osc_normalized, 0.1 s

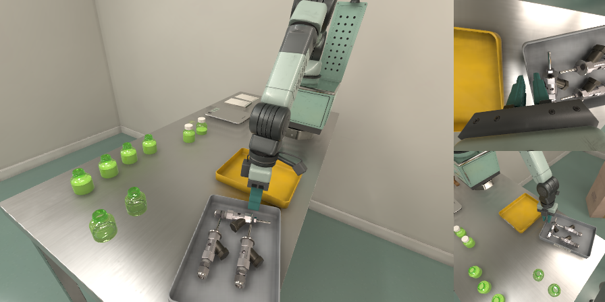R 607 41 38, 10 2 -100, 95 29 10, 19. Camera 1015 160 439, -76 -40 -52, -50 87 7

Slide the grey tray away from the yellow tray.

[0.002, 0.003, -0.011, 0.000, 0.000, 0.000, 0.59]
